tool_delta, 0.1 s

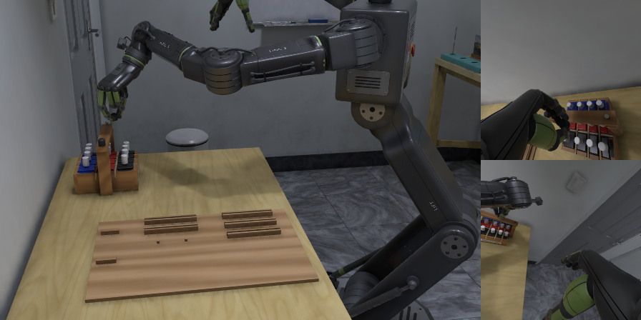R -24 226 1587, 0 100 0, -93 0 36, 96, tips 15 -12 123, 21 106 124, 4 106 125, -13 107 122, -28 104 102. L -332 423 1380, -1 100 -3, 74 2 67, 7, tips 16 -36 123, 24 -58 125, 7 -58 125, -10 -43 56, -22 -42 51. Base. Camera 611, 0 37 93, 100 0 0

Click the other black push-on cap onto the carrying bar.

R500500500t500500500 L548513491501501502493t503476490i497515494m498513493r500500500l500500500 B500500500
